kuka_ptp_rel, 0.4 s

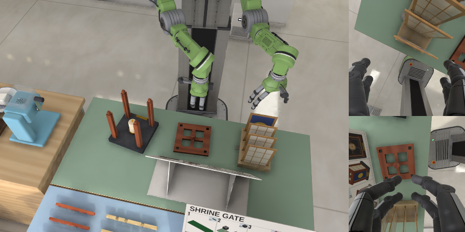R joints -26 -14 77 42 131 134 -16, 466 -12 1009, -1 1 -100, -99 13 1, 16, tips 18 -16 147, 18 16 146, -18 16 146, -18 -16 147. L joints 15 -34 83 60 127 139 -139, 426 286 1012, 1 0 -100, 32 -95 0, 126, tips 18 74 147, 18 -74 147, -18 -74 147, -18 74 147. Torso joints 837. Base. Camera 1296 -42 2031, -59 -5 -80, -9 100 0

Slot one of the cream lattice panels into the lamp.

R: PTP_REL {A1 0.39, A2 -0.82, A3 0.47, A4 0.50, A5 0.11, A6 0.05, A7 -0.38}
R: GRIP(16.3)
L: PTP_REL {A1 -0.60, A2 -0.41, A3 0.16, A4 0.42, A5 -0.26, A6 0.12, A7 0.46}
SET_base({forward 17.3, left 91.4, turn_left 0.00})
